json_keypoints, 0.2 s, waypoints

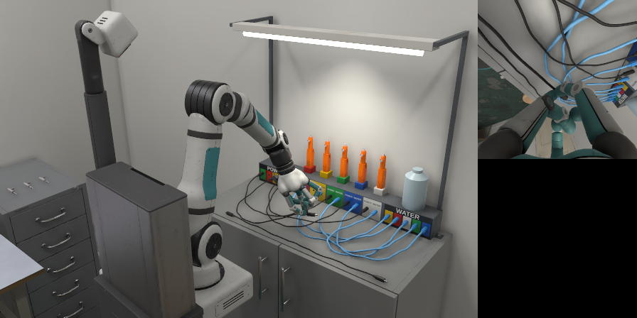R 522 6 86, 16 -39 -91, 34 -84 42, 39, tips 0 28 100, 7 -2 142, 16 22 108, -16 22 108, -7 -2 142. Base. Camera -586 -856 875, 63 67 -39, 72 -70 -3
{"arm": {"points": [503.5, 53.0, 194.7, 512.1, 31.0, 73.4, 532.4, -18.4, 98.1], "thumb": [0.0, 28.2, 100.4], "index": [6.5, -2.1, 142.4], "middle": [16.1, 21.6, 108.1], "ring": [-16.1, 21.8, 108.0], "little": [-6.5, -2.5, 142.3]}, "base": [0.0, 0.0, 0.000]}

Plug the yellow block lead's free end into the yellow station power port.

{"arm": {"points": [519.8, 50.4, 204.4, 532.3, 30.3, 83.1, 561.2, -14.6, 107.8], "thumb": [0.0, 28.1, 99.7], "index": [-5.1, -0.6, 134.4], "middle": [16.2, 21.7, 108.8], "ring": [-16.2, 22.0, 108.1], "little": [4.9, -1.4, 134.4]}}
